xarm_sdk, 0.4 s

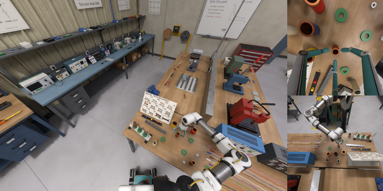R 466 -399 102, 0 0 -100, -77 64 0, 48, tips 0 -30 199, 26 15 199, -26 15 199. Base. Camera 56 -13 1137, 68 -1 -73, -2 -100 -1
arm.set_servo_cartesian([466.3, -399.3, 102.1, -180.0, 0.1, -129.6])
arm.set_gripper_position(232)
arm.move_thumb(0.0, -30.2, 199.2)
arm.move_index(26.3, 15.5, 199.1)
arm.move_middle(-26.1, 15.2, 199.4)
base.move(0.0, 0.0, 0.0)

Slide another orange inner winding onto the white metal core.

arm.set_servo_cartesian([466.4, -400.0, 88.9, -179.9, 0.0, -129.7])
arm.set_gripper_position(233)
arm.move_thumb(0.0, -30.1, 198.7)
arm.move_index(26.3, 15.6, 199.0)
arm.move_middle(-25.7, 14.5, 199.4)
base.move(0.1, 0.1, 0.0)
